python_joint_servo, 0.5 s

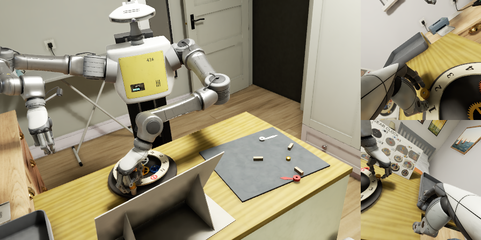R joints 107 107 -106 115 -92 50 -148, 522 -418 209, 0 1 -100, 100 0 0, 38, tips 14 23 134, 26 78 135, 7 78 136, -11 43 71. L joints 79 21 -74 86 69 -52 19, 665 -161 61, 0 1 -100, -44 90 0, 35, tips 15 -26 134, 26 -76 135, 7 -79 135, -11 -43 70. Torso joints 677. Base. Camera 1544 -124 762, -86 16 -48, 25 96 -11
right.servo_j([1.876, 1.867, -1.855, 2.003, -1.611, 0.880, -2.589])
right.gripper.move(0.038)
right.move_thumb(0.014, 0.023, 0.134)
right.move_index(0.026, 0.078, 0.135)
right.move_middle(0.007, 0.078, 0.136)
right.move_ring(-0.011, 0.043, 0.071)
left.servo_j([1.380, 0.372, -1.288, 1.495, 1.209, -0.907, 0.331])
left.gripper.move(0.035)
left.move_thumb(0.015, -0.026, 0.134)
left.move_index(0.026, -0.076, 0.135)
left.move_middle(0.007, -0.079, 0.135)
left.move_ring(-0.011, -0.043, 0.070)
torso.move(0.677)
base.move(0.000, 0.000, 0.000)

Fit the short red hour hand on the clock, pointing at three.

right.servo_j([1.876, 1.868, -1.855, 2.004, -1.611, 0.880, -2.589])
right.move_middle(0.007, 0.079, 0.136)
right.move_ring(-0.011, 0.043, 0.070)
left.servo_j([1.404, 0.381, -1.269, 1.501, 1.241, -0.931, 0.326])
left.gripper.move(0.032)
left.move_thumb(0.015, -0.029, 0.133)
left.move_index(0.026, -0.074, 0.135)
left.move_middle(0.007, -0.074, 0.135)
left.move_ring(-0.011, -0.043, 0.071)
